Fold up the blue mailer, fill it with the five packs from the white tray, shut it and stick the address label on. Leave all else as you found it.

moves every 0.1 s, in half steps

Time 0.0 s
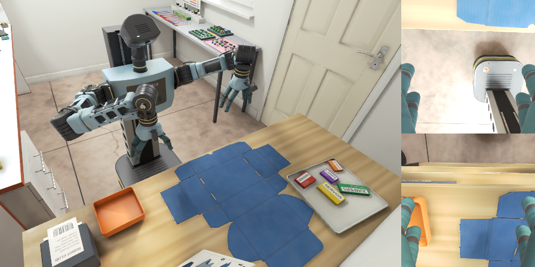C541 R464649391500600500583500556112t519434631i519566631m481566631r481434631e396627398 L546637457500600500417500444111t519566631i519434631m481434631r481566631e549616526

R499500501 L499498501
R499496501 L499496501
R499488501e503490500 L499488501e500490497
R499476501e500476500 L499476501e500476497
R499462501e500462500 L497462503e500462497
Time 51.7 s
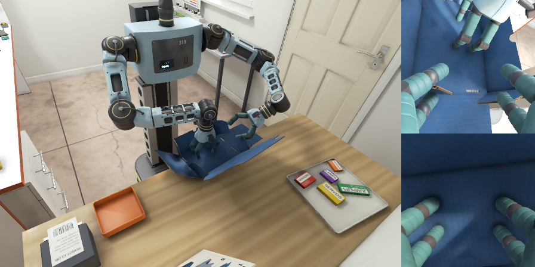C541 R513679423500600499584500554060t519461631i519538631m481538631r481463632e438625411 L548661438423562484448454572055t519543631i519471631m481457630r481543631e584615521

Rt500502500 L492512502506492509500i500470497m500510502
L494506506508482510500i500468496
Rt500503500 L490502512510478511500i500468495
Rr500499500 L481500518513482513500i500470495m500514502
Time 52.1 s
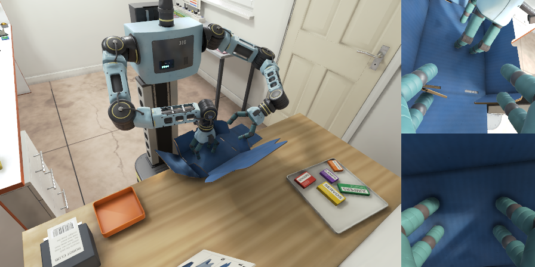C541 R513680423500600500584500554060t519461631i519538631m481538631r481463631e438625410 L548660439425563479442454567067t519543631i519459631m481450630r481543631e585614525

L476502522515488514500i500474495m500518502
Rr500498499 L472506525513494516500m500523502
Ri500501500 L477508523512496515500i500482496m500529502
Ri500501500 Li500484496m500533502
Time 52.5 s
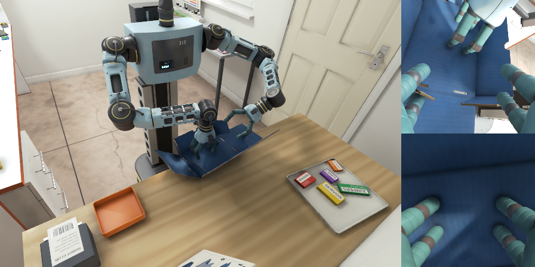C541 R513680423500600500584500554060t519462631i519538631m481538631r481462631e438625410 L545659442424561478441448562075t519543631i519451631m481440629r481543631e586613530

Rm500498499 L489508510508500510500i500485497m500538501
Rr500501500 L492508504i500486497m500542500
Li500486497m500545499
Rt499502500 Li500486497m500547497
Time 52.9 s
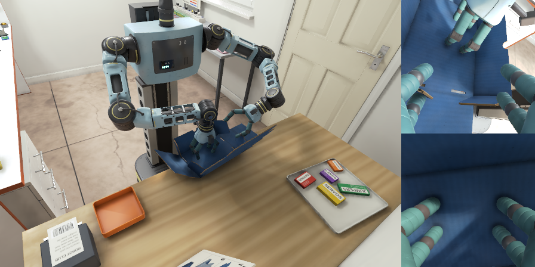C541 R513680423500600500584500554061t519462631i519539631m481537630r481462631e438625410 L545659443423561478441448562072t519543631i519455631m481442630r481543631e586613530

Rm500500501 Li500486497m500549496
Rm500501501 Lm500550495
Ri500500501r500500501 Li500484497m500549493
Lm500539492
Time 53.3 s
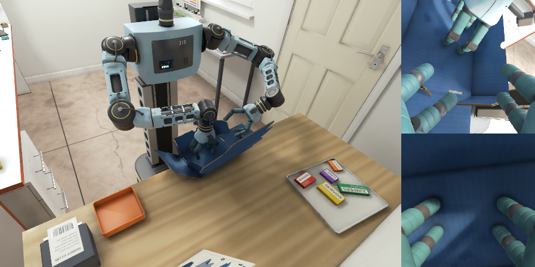C541 R513680423500600500585500553060t518462631i519539631m481537631r481462631e438625410 L544659444423560478442447561072t519543631i519454631m481485627r481543631e586613530

Lm500490502
Rm500502500 Lm500471506
Li500488498m500468506
Rt500502501i500499501 L498512499i500489498m500479502
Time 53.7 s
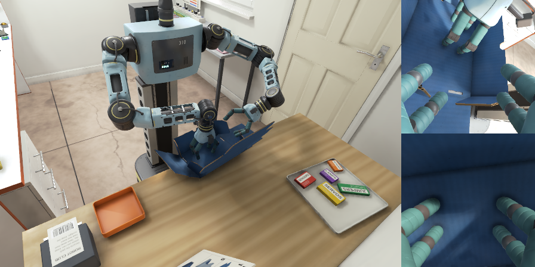C541 R513680423501600500585500553060t518462631i519539631m481538631r481462631e438625410 L544659444422559478442447561073t519543631i519453630m481468631r481543631e586613531

L493514503508500505500i500490499m500489500
L487514508512500508500
R498514499500500500500m500499500 L482516512512500510500i500491500
Ri500499500r500501500 L481516514514500512500
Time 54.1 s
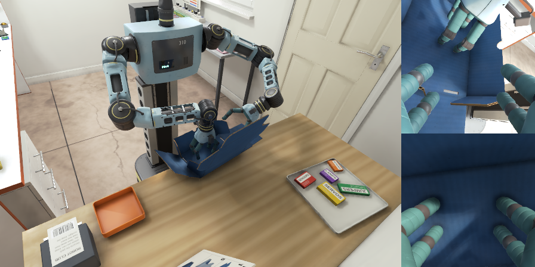C541 R513679423500600500585500553060t518462631i519538631m481538631r481462631e438625410 L542659445421558479443443560071t519543631i519455631m481457631r481543631e585614531

L481518514514500512500i500491500
L482518512514500512500
L482518512515502510500i500491499
L482518512515502510500
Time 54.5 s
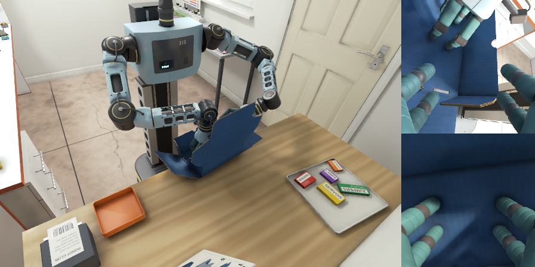C541 R513680423500600500585500553060t518462631i519538631m481538631r481462631e438625410 L539661448418555483446437556070t519543631i519456631m481457631r481543631e585615532

L487516508
Rt501503500 L492512504508500505500
hold
Rr500501499
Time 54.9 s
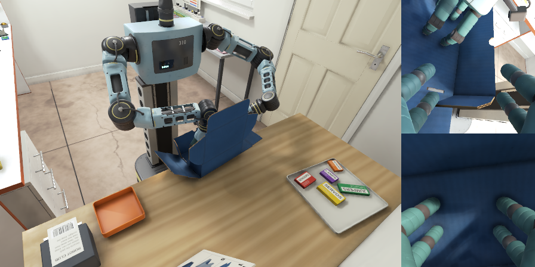C541 R513680423500600500584500554060t519462631i519539631m481538631r481462631e438625410 L538662449417554485447435554070t519543631i519457631m481457631r481543631e585615531

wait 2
R497486498 Li500491499
R496456495t500507499i500493500m500494500r500506500
R493426488495498497500t500507500i500488500m500489500r500505501
R486408481492492495500i500490500r500505501
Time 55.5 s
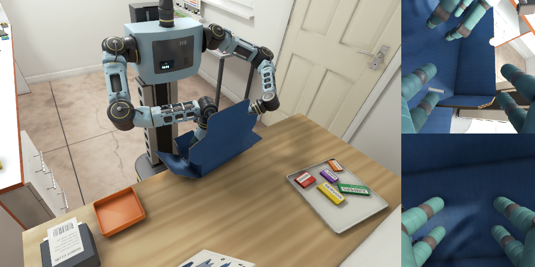C541 R513674422501600499584500554050t519468631i519534631m481534631r481466631e437624409 L538662449417554485447434554069t519543631i519458631m481457631r481543631e585615532

R479406470489486491500t500505500i500495500m500495500r500505500
R471408457486480488500i500497500m500497500r500505500 Li500489499
R464424445484472485500t500501500i500499500m500499500r500502500
R456442435480466482500t500509498i500484496m500484496r500514497
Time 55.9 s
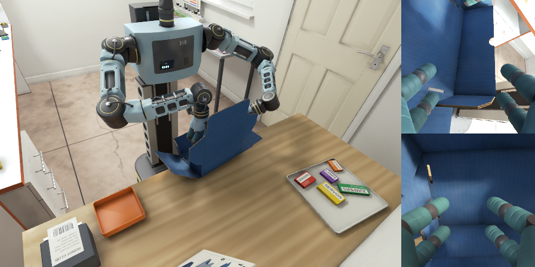C541 R509659416508599492578499562040t519472631i519528631m481528631r481471631e431617405 L538662449417554485447434554069t519543631i519457631m481457631r481543631e585615532

R450468427477460477500t500501500i500499500m500499500r500502500
R446490422475456476500t500507499i500490498m500490498r500511498
R457514434478462479500t500496501i500506501m500506501r500496501
R472528448484472485500i500505501m500505501
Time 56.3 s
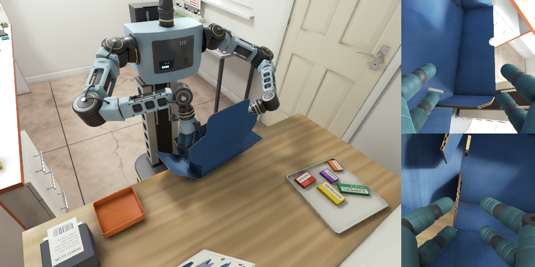C541 R501655403524595483561499579027t519477630i519520630m481521630r481478630e413614403 L538662449417554485447434554069t519543631i519457631m481457631r481543631e585615532

R488526471
hold
hold
L500506500
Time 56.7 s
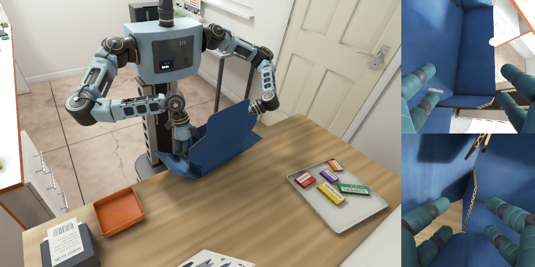C541 R500659399529594481556500583038t519473631i519526631m481526631r481473631e409615404 L538662449417554485447434554070t519543631i519457631m481457631r481543631e585615532

R498502499 Li500490498
hold
R503510499500504500500
R511528498500512500500
R518544498500520500500e528516501 Li500489499
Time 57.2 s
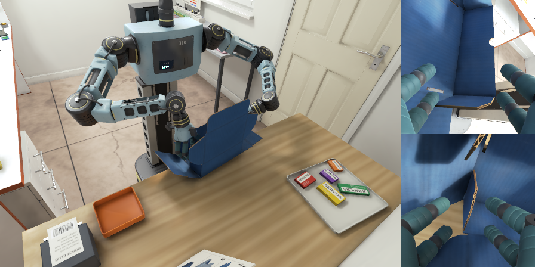C541 R501660399528594480558500582038t519473631i519526631m481527631r481473631e409616404 L538662449417554485447434554069t519543631i519457631m481457631r481543631e585615531

R522552495500526500500 Le502498494
R519544496500524500500t500505500i500495500m500495500r500504500
R509528497500516500500
R502512497498510499500i500495500r500504500
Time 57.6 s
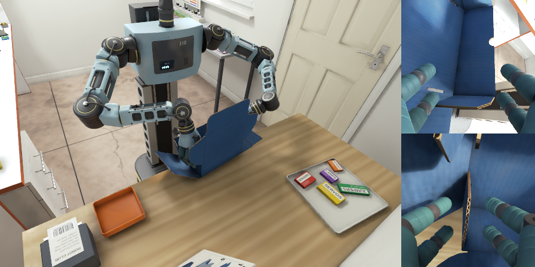C541 R504668398525594477568500573032t519476631i519524631m481524631r481475631e414619405 L538662449417554485447434554069t519543631i519457631m481457631r481543631e585614531

R497504498498506499500t500505500i500495500m500495500r500504500
R497500498t500505500i500495500m500495500r500504500
R495500497500504500500t500505500i500495500r500504500
R497500498500506500500t500505500i500495500m500495500r500504500 Li500489500
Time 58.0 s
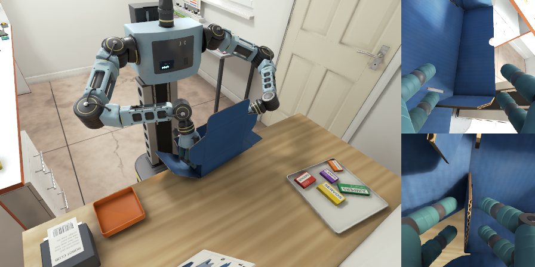C541 R503668398525594476570500571021t519481631i519518631m481519631r481479631e414619405 L538662449417554485447434554070t519543631i519457631m481457631r481543631e585614531

R498502499500508500500t500505500i500495500m500495500r500504500
R502502501500508500500t500505500i500495500m500495500r500504500
Rt500505500i500495500m500495500r500504500
Rt500505500i500495500m500495500r500504500
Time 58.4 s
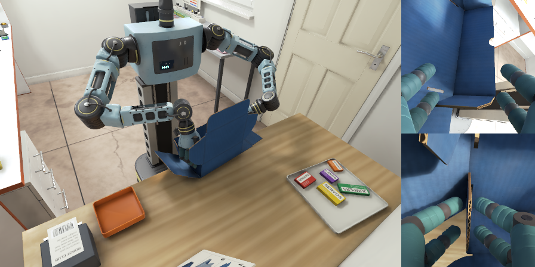C541 R503668397524594475573500568010t519487631i519513631m481514631r481484631e414619405 L538662449417554485447434554070t519543631i519457632m481457631r481543631e585614531

Rt500505500i500495500m500495500r500504500
Rt500505500i500495500m500495500r500499500
Rt500505500i500495500m500495500
Rt500504500i500499500m500495500 Li500490498
